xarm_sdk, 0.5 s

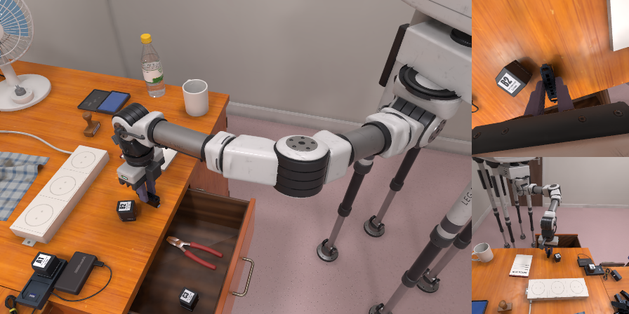R 815 -255 786, 6 4 -100, -84 -53 -7, 19. Camera 887 336 1486, -34 -61 -72, -87 49 -1
arm.set_servo_cartesian([815.1, -254.6, 786.3, -175.7, 0.1, -57.8])
arm.set_gripper_position(147)

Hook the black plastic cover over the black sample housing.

arm.set_servo_cartesian([815.0, -254.5, 780.8, -175.7, -0.1, -57.9])
arm.set_gripper_position(263)
